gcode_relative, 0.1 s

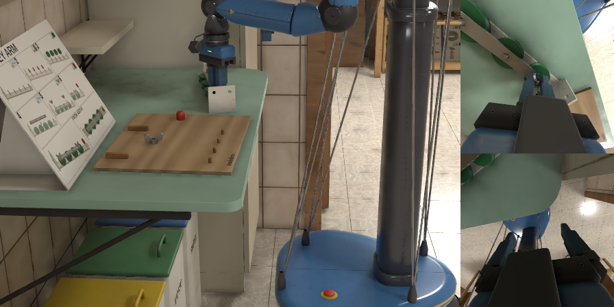R 271 -177 131, 0 0 -100, -4 -100 0, 94. L 392 122 44, 0 0 -100, -72 69 0, 17. Base. Camera 176 1997 597, 9 -93 -36, -100 -9 -2

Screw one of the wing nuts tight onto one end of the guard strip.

T2 G91 G1 X0.0 Y0.0 Z0.0 A0.0 B0.0 C0.0 S52.0
